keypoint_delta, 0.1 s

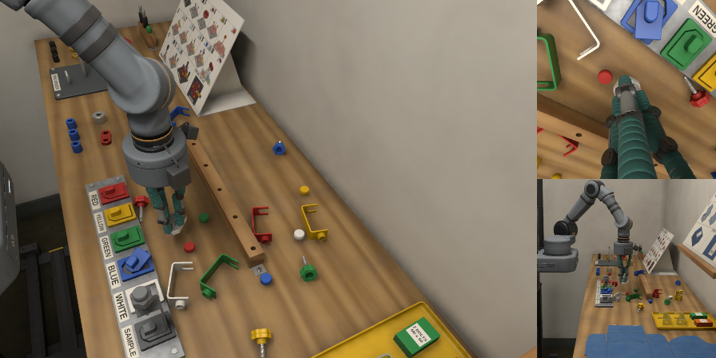R -165 590 497, 1 100 0, -97 1 -25, 17. Base. Camera 672, 3 69 73, 100 -4 0

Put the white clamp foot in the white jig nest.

R487502457484500487515500512
